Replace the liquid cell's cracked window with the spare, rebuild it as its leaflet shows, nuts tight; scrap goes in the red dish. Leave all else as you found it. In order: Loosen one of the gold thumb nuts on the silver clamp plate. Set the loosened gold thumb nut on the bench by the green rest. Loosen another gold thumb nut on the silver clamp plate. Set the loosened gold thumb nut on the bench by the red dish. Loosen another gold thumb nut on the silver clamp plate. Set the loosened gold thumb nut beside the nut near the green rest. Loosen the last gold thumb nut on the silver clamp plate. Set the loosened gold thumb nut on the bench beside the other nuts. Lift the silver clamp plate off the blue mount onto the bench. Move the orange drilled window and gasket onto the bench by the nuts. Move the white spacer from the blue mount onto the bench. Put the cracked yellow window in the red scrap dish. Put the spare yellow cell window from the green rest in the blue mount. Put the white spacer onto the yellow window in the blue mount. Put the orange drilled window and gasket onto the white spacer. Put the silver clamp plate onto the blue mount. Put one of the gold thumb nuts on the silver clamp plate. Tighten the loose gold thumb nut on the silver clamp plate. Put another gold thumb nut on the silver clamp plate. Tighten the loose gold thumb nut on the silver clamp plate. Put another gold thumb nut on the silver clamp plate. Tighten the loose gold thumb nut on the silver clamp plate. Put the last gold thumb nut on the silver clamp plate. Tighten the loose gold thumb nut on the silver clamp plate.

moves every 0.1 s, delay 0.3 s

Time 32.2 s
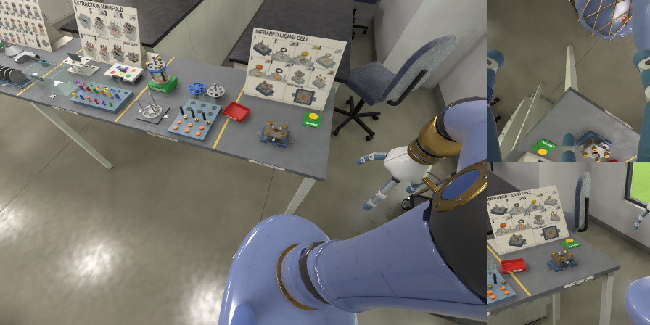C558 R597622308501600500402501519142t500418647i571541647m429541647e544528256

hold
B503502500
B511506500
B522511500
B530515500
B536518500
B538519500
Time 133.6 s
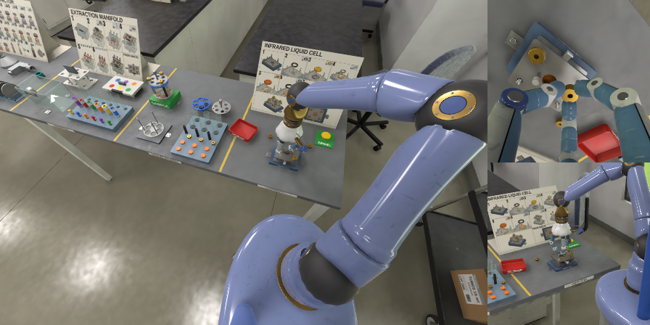C558 R543652362500600500403500523014t500487646i513508646m487508647e580550302

R530500503499551499500
R529500503500550499500
R529500503500550499500
R529500503500551499500
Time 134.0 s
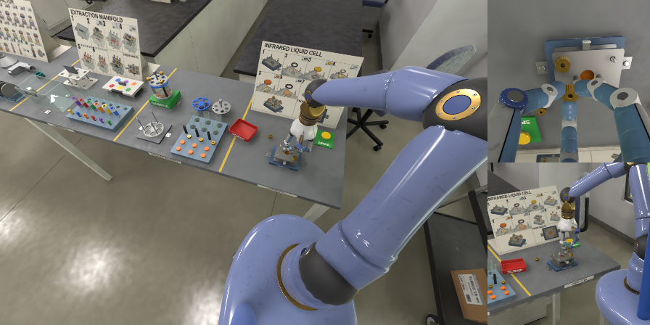C558 R556652363500600500446500584013t500487646i513508646m487508646e578547298

R529500503500551499500e499499499
R529502503500550500500
R525514502500544500500
R520526502500535499500
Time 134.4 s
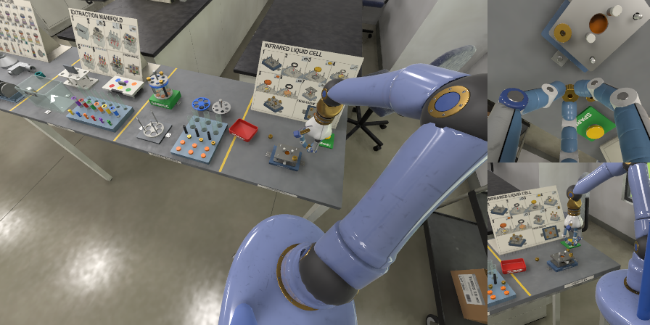C558 R569652364500600500521500598013t500487646i513508646m487508646e575545297

R511535501500520499500
R504536500
R500528499
R499516499
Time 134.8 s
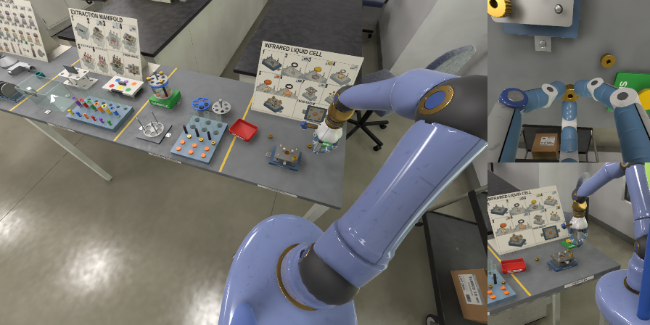C558 R579660365500600500573500568013t500487646i513508646m487508646e577547300

R499507499
R500502500500500500500t500506497i490495495m509495495
hold
hold
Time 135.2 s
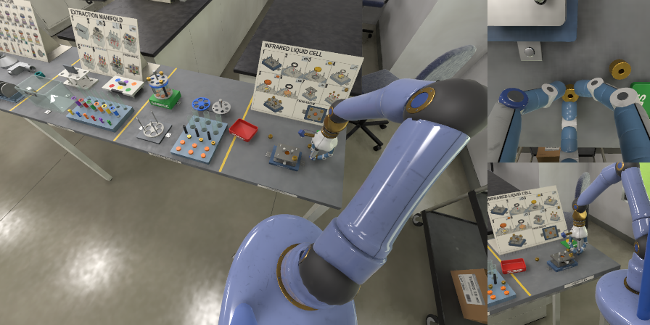C558 R580671365500600500574500567013t500487646i513508646m487508646e578553306

Rt500505498i492497496m507496497
Rt500502499i497499499m502499499
Rt500499500i501500500m500501500
Rt500499500i501501500m499501500
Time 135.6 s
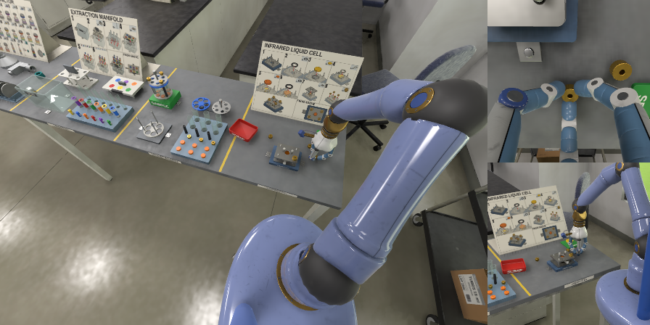C558 R580671365500600500574500567013t500487646i513508646m487508646e578553306

Rt500498500i502501500m499501500
Rt500498500i502501500m498501500
Rt500496500i503502500m497502500
Rt500496500i502501500m498501500
hold
Rm499500500
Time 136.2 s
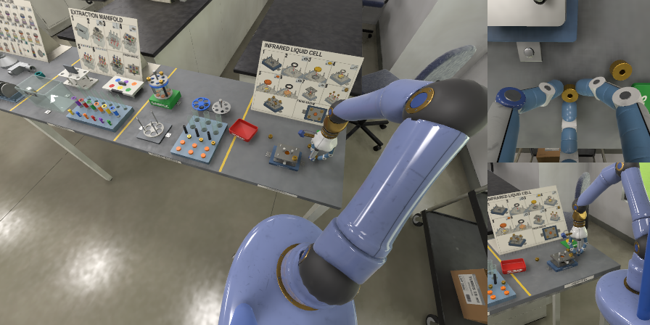C558 R580671365500600500574500567019t500484647i516509646m485509647e578553306

R500499500t500499500
R500495500
R500491500
R500486500
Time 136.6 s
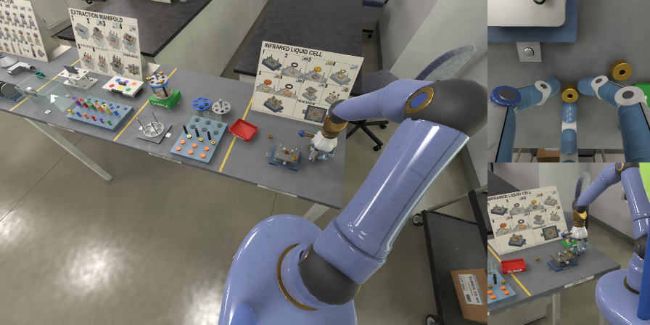C558 R580671365500600500574500567024t500480647i518510646m483510647e578553306

R500483500
R500489500
hold
R500500500
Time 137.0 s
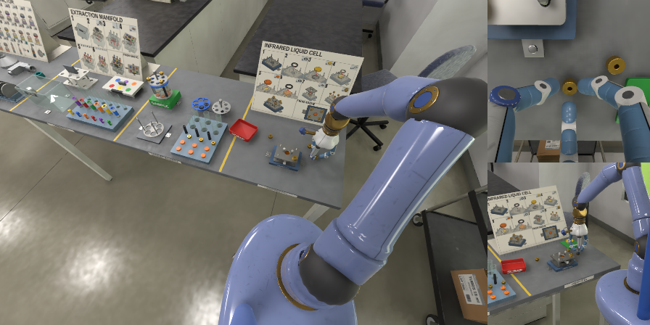C558 R580666365500600500574500567025t500480647i518510646m483510647e577551304

hold
R500497499t500503500i498499500m503498500
R500484500t500505500i493496500m505497500
R499471500500504500500t500505500i496498500
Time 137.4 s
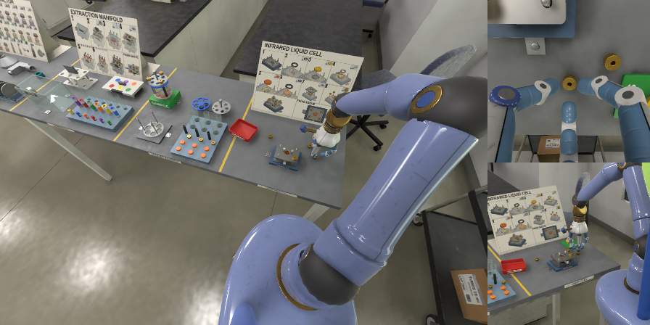C558 R580664365500600500574500567025t500480647i518510646m483510647e577550303

R492471497500520500500t500505500i496498500m505497500e489486487
R484479494499537500500t500505500i496498500m505497500e483487490
R479489493499546500500t500504498i495497497m505497497
R479496493500550500500t500514493i482490489m518490489
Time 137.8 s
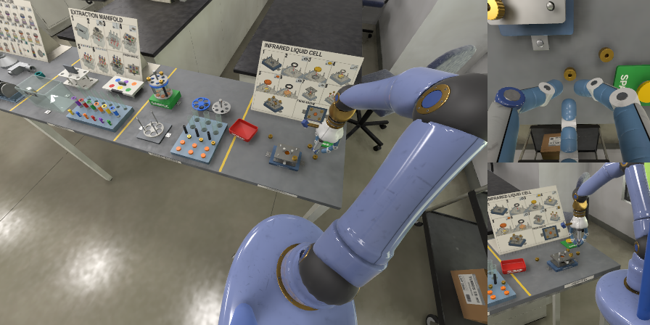C558 R579656365500600500579499561015t500484647i513508647m487508647e575547300

R479500492499550500500t500501499i498499499m502498499
R479500492499549500500t500507497i491495495m510494494
R479500493499549500500t500502499i497499499m504498498
R479500492499550500500t500500501i500500501m501500500
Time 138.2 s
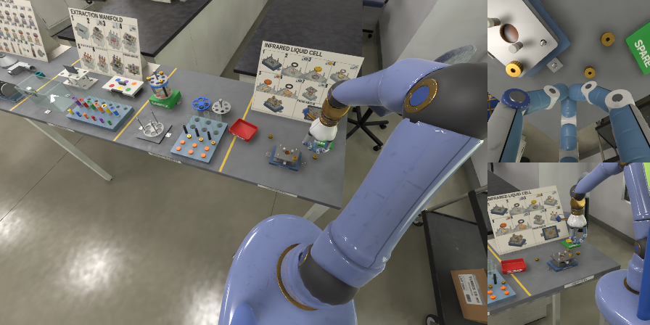C558 R570652362500600500600500495000t500492644i506503643m494503644e566541296

R479500492500550499500t500499501e484495496
R480500493500548499500t500498502i502502502m497502502
R484505494499539500500
R488509496499528500500
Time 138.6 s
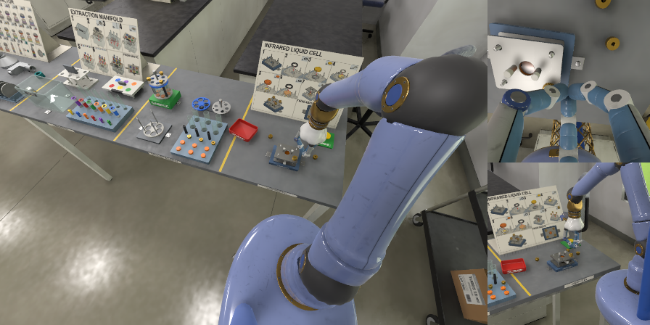C558 R560652358500600500569500427001t500491645i507504645m493504645e557539296

R494507498500515500500
hold
hold
R500504500
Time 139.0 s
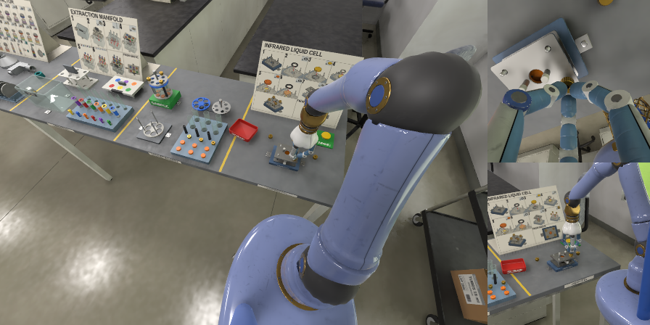C558 R554654356500600500523500403005t500489647i509505646m491505646e552538295

R500508500500495500500
R500506500500475500500
R500503500500454500500i501500501
R500503500500444501500
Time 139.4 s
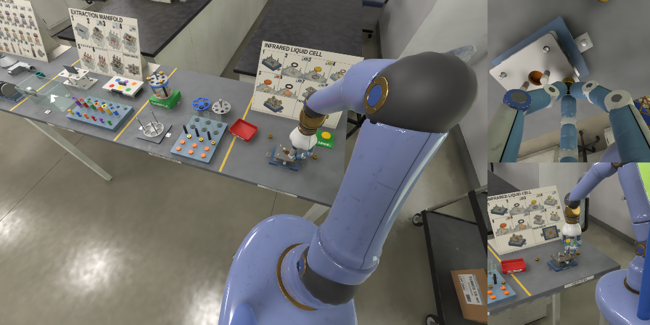C558 R554656356500600500523500403005t500489647i509505646m491505646e551538296

R499503500500441501500i502499502e516503501
R499503499500441501500i503499502
R499503499500441501500
R498503500500441501500i504499502
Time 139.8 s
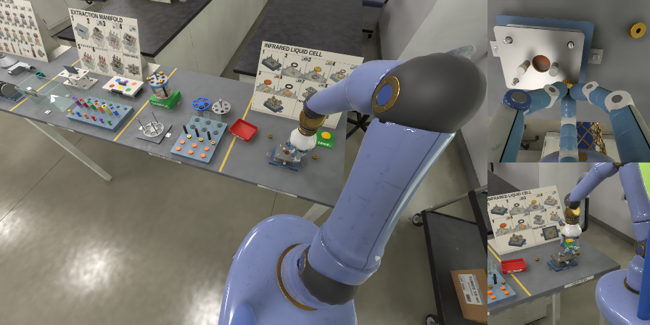C558 R554656356500600500579500439005t500489647i507506645m491505646e554539297

R499503500500442501500i504498502
R499503499500441501500e519505501
R499503499500441501500i505497503
R499503499500442501500i506496503
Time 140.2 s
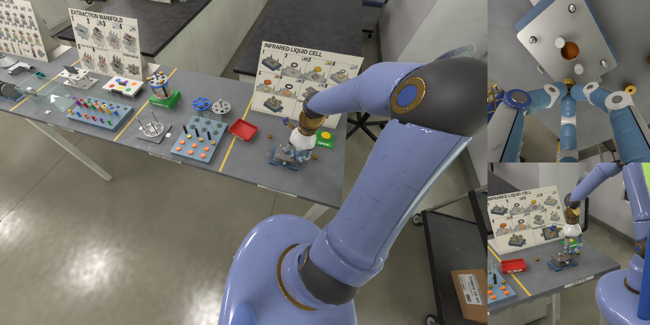C558 R554656356500600500597500523005t500489647i507507646m491505646e560540296

R499503499500442500500
R499503498500441500500e520509502
R499503498499441501500i508496502
R500503498499442501500
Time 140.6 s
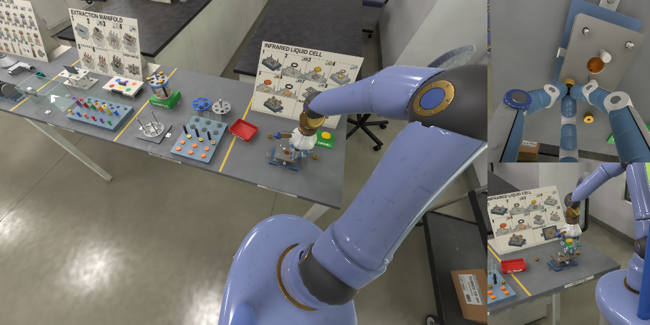C558 R554656357500600501544499590005t500489647i507507646m491505647e567541296

R500503499500442500500i509497503
R500503499500441500500e522512501
R500502499500441500500i509498503
R501502499500442500500i510499504
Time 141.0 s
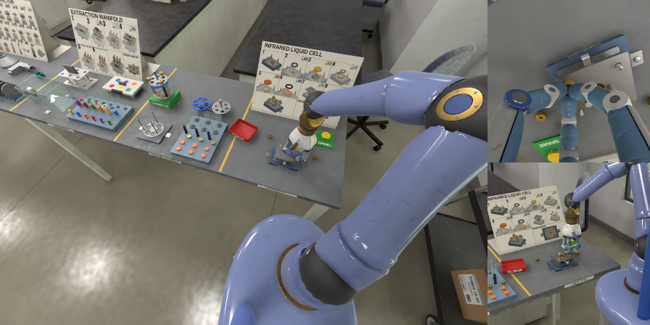C558 R554656356500600500458500591004t500489647i507505646m490506647e576544295

R501502499500442500500i510500503e524516502
R501502499501441500500
R501502499501441501500
R501502499500442500500i509502504
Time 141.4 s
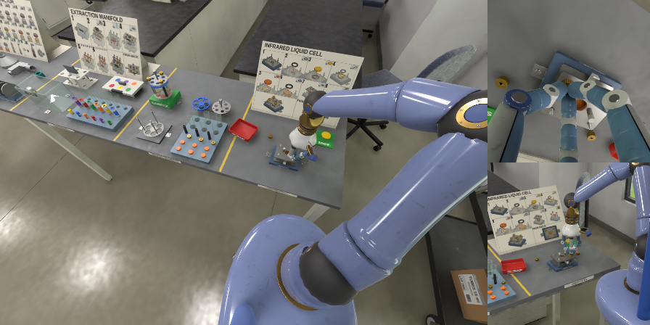C558 R554656356500600500403500525004t500489647i508503646m490506647e585549296

R500502500501442500500i501502501e520521503
R500501500501441500500i494502498
R500500500501445500500m501500500
R500496500500466500500i495500498
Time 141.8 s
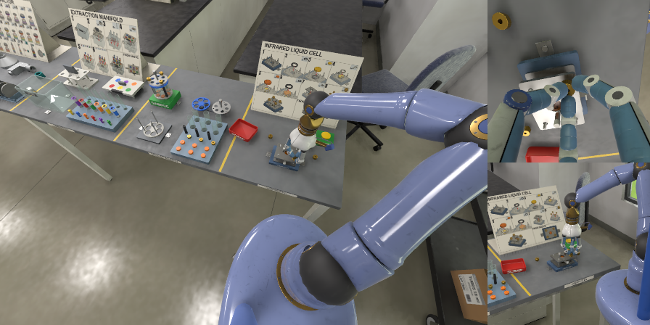C558 R554656356500600500419500441010t500490646i517504649m490505647e594557296

R500492500500492500500
R500494500500523500500e495492497
R500498500499546500500i499500500e488485498
R500500500499556500500
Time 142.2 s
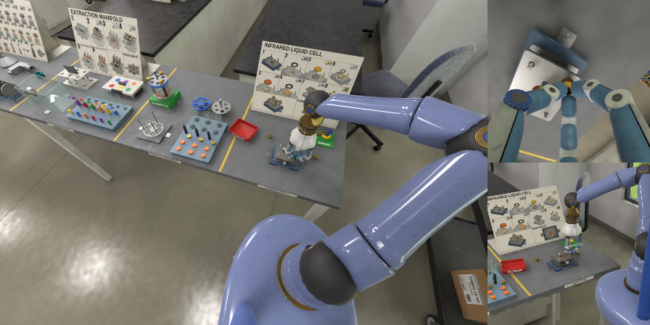C558 R554655356500600500469500405006t500489647i510505647m491505647e600563296

R500500500500558499500e481481498
R500499500499558499500
R500500501499557500500
R500500501500558500500
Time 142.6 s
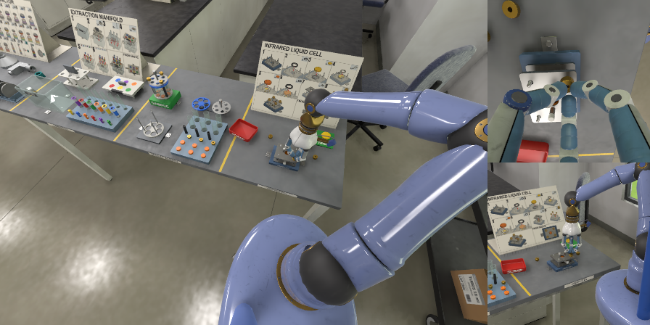C558 R554654356500600500416500446005t500489647i509505647m491505647e595557295

R500499500499558500500
R500499500499557500500e481488499
R500500500499557499500
R500500499499557499500
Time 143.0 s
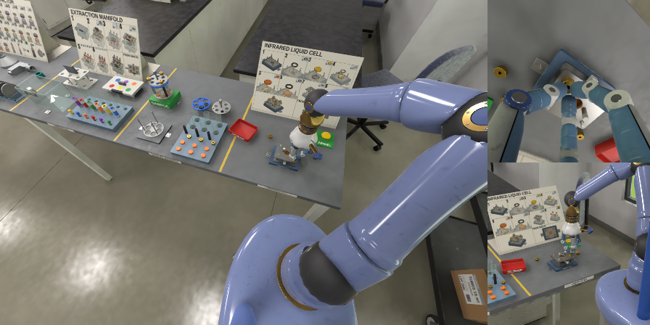C558 R554654356500600500405500532005t500489647i509505647m491505647e586550295

R500500500500557499500e481491499
R500500500500558500500
R501500500499558500500
R500500500499558500500
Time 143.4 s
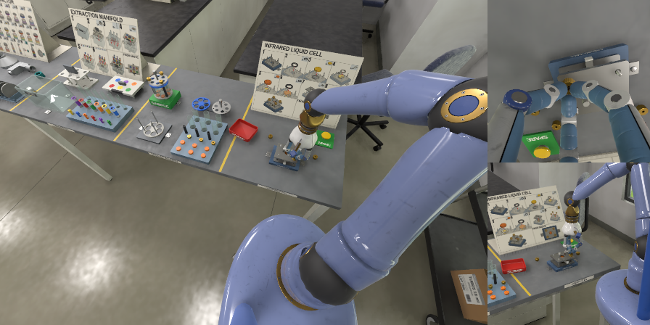C558 R554654356500600500464500593005t500489647i509505647m491505647e577544295

R500500500500557499500
R500500500500557499500e486496500
R500499500499557500500
R501500500499558500500
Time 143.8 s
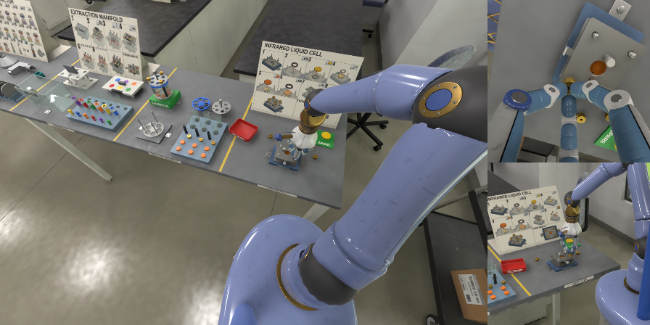C558 R554654356500600500550500587005t500489647i509505647m491505647e568541295

R500500500500558499500
R500500500500557499500
R500500500499557499500e490498501
R500499500499557500500
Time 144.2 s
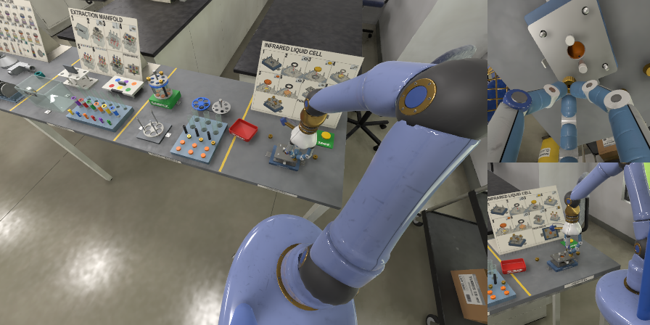C558 R554654356500600500599500516005t500489647i509505647m491505647e562539295

R500500499500557499500
R500500499500558499500
R500501500499554500500
R500505500499533500500
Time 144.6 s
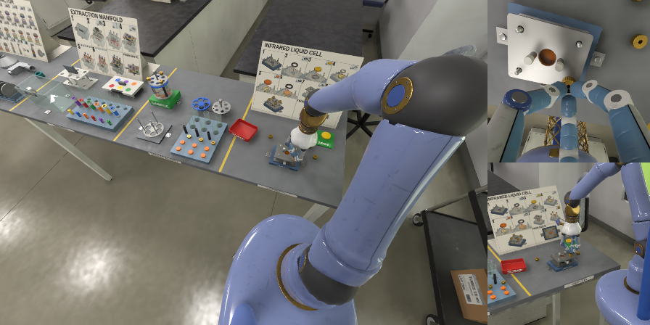C558 R554654356500600500575500434005t500489647i509505647m491505647e557538295

R500508500500511499500
R500506500
hold
hold
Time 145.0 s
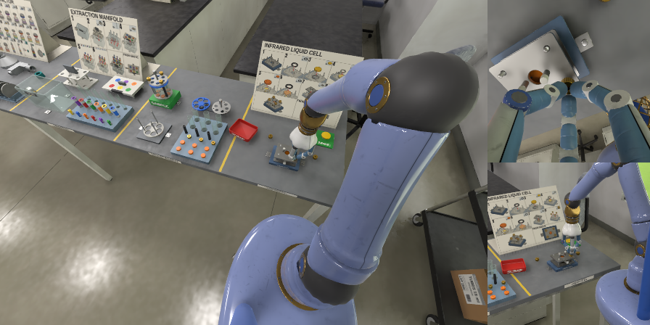C558 R554656356500600500522500402005t500489647i509505647m491505647e552538296

R500503500500475500500
R500503500500450501500
R500503500500442501500
R500503500500441500500
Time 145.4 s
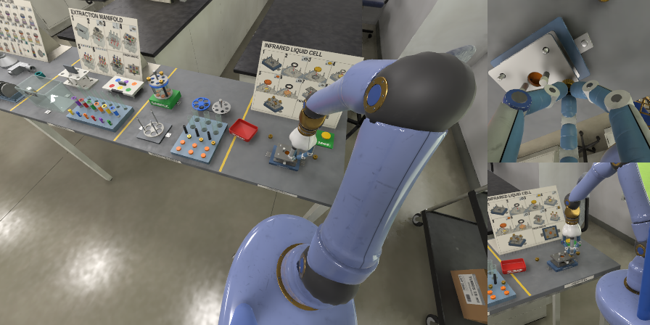C558 R554656356500600500526500404005t500490646i509506647m491505647e552539297

R499503499500440500500
R499502499500440501500e517503500
R499502499500441501500
R500503499500441501500i501498500
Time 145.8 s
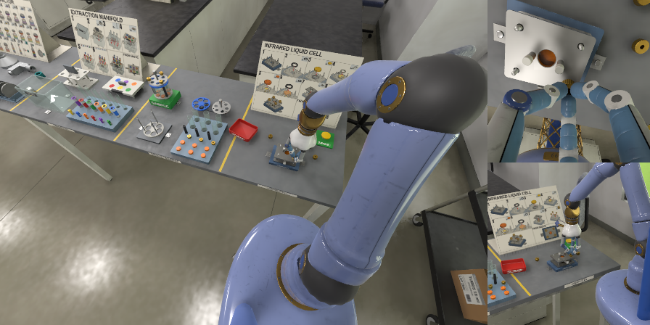C558 R554656356501600500590500457005t500490646i509506647m491505647e556539297

R499502499500441501500i501497500
R499502499500441501500
R499502499500441501500t500498501i501496500e520506501
R499502499500441501500i501495500
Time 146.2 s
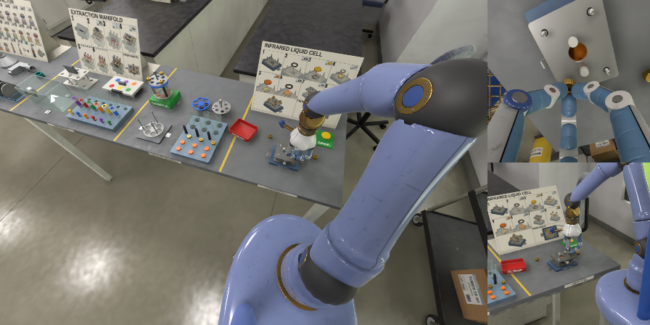C558 R554656356500600500590499543005t500490646i509507647m491505647e562540296

R499502500500441501500t500499500
R499502499500440500500t500501500
R500502499500441500500e522510501
R500502499500441501500i501497500
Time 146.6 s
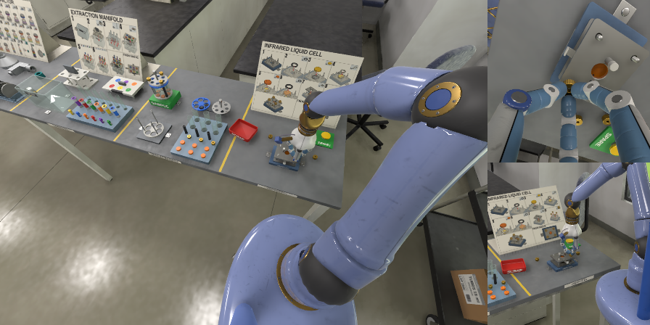C558 R554656356500600500524500597007t500489647i509506647m490505647e569542296

R500502499500441501500
R499502499500441501500t500500499
R499502499500441501500
R500502499500441500500i500500499m503501499e524517501
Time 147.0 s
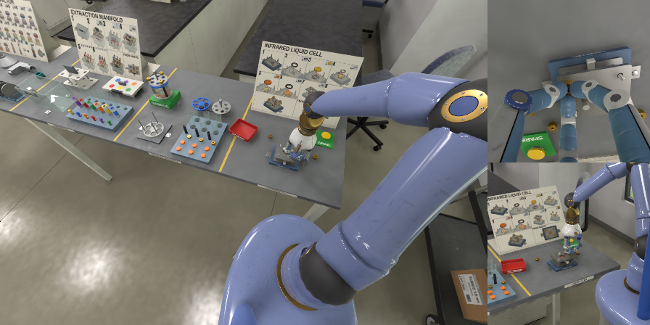C558 R554656356500600500440500580006t500489647i510504647m490505647e578545296

R500502499501441500500i499502500m504502499
R500501499501441501500i499503500
R500501499500441500500m504503499
R500501500500441500500m505503499e521521504
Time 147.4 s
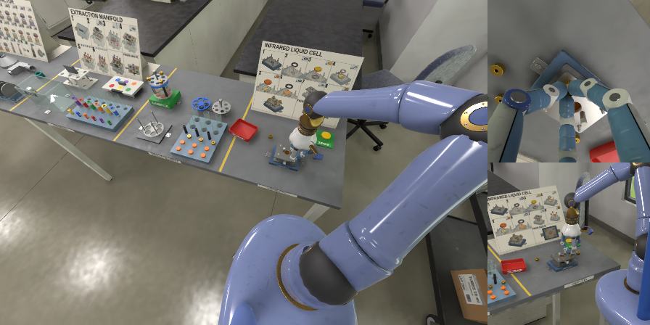C558 R554656356500600500400500504006t500489646i510502646m489504647e587551296

R500501500501441501500
R500500500501445501500t500500501m502500500
R500496500501465500500m500499500
R500492501500491500500m499498500
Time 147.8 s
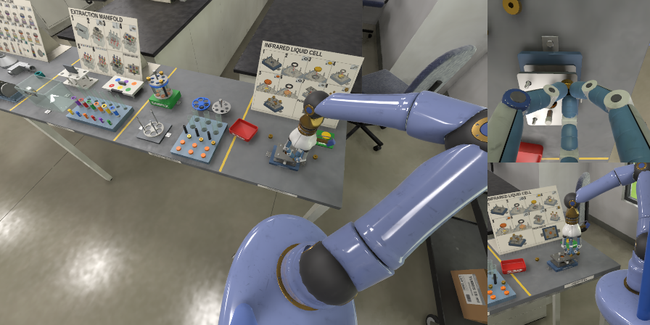C558 R554656356500600500434500425005t500490646i509505646m492507646e596559296

R500493500500522500500m498499500e494492498
R500497500500546499500e487484498
R500500500499556499500
R500500500499558500500
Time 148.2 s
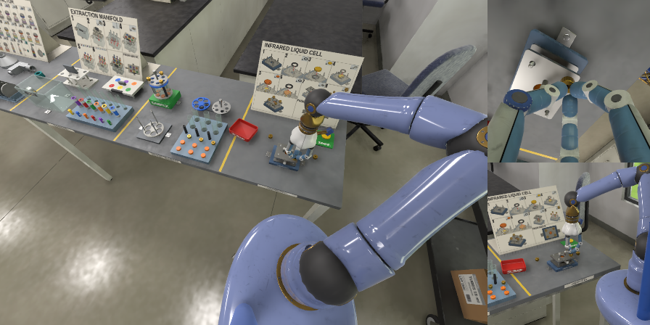C558 R554654356500600500463500407005t500490647i509505646m492506646e600563296

R500499500499558500500
R500499500499557500500e480484498
R500500500499557499500
R501500500499558499500
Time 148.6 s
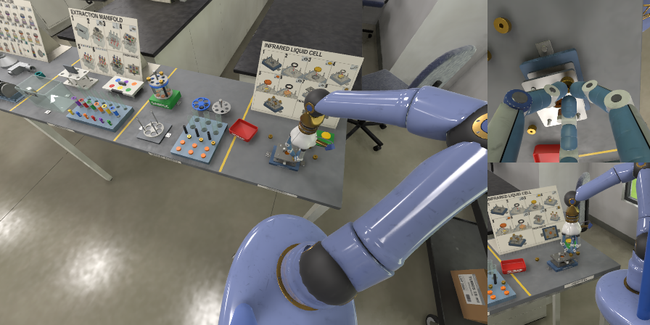C558 R554654356500600500406500466005t500490647i509505646m491506646e593555295

R500500500500558500500e481488499
R500500500500557500500
R501500500499557500500
R500499500499558499500
